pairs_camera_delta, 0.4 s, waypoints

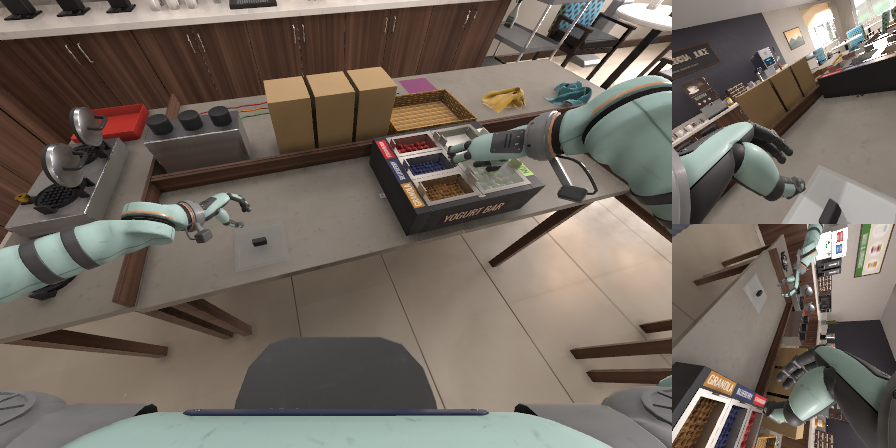R 258 -121 441, 12 -1 99, -98 -17 12, 28, tips 13 19 104, 18 60 105, 3 60 106. L -241 -19 577, 36 39 85, -17 92 -35, 29, tips 12 -19 105, 20 -61 105, 5 -60 105. Base. Head 0 50. Camera 607, 0 -56 -83

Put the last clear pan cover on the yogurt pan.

R: position x=+0 y=+0 z=+0 grip=+1 thumb thumb_x=+0 thumb_y=+0 thumb_z=+0 index index_x=+0 index_y=-1 index_z=+0 middle middle_x=+0 middle_y=+0 middle_z=+0 | L: position x=+5 y=+39 z=+52 rotation rx=-10.5 ry=+3.1 rz=-25.4 grip=-1 thumb thumb_x=+0 thumb_y=+0 thumb_z=+0 index index_x=+0 index_y=+0 index_z=+0 middle middle_x=+0 middle_y=+0 middle_z=+0 | base forward=+0 left=+0 turn_left=+0.0 | head pan=-0.1 tilt=-0.1
